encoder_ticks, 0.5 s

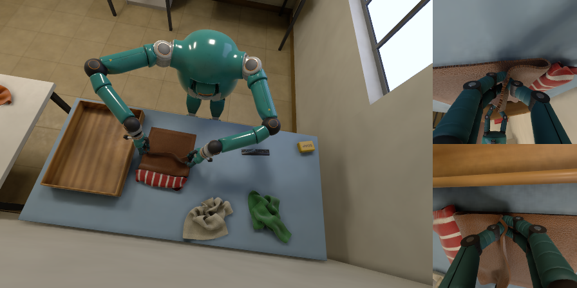R joints 99 81 -86 109 87 -61 -129, 519 -275 31, 18 9 -98, -98 -1 -18, 0, tips 0 -6 146, 12 3 146, -12 4 148. L joints 95 48 -76 95 -91 45 60, 547 -33 34, 15 -58 -80, 98 -1 19, 0, tips 0 6 145, 12 -3 146, -12 -4 147. Torso joints 413. Base. Camera 864 63 1117, -38 5 -92, -12 99 10
3174,2973,1066,3288,3040,1349,576,0,0,-6,146,12,3,146,-12,4,148,3130,2597,1185,3124,1009,2565,2735,0,0,6,145,12,-3,146,-12,-4,147,413,0,0,2048

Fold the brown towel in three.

3181,2962,1066,3270,3080,1309,557,55,0,-38,145,12,36,146,-12,35,146,3142,2589,1184,3115,1041,2604,2745,53,0,37,145,12,-35,146,-12,-35,146,413,0,0,2048
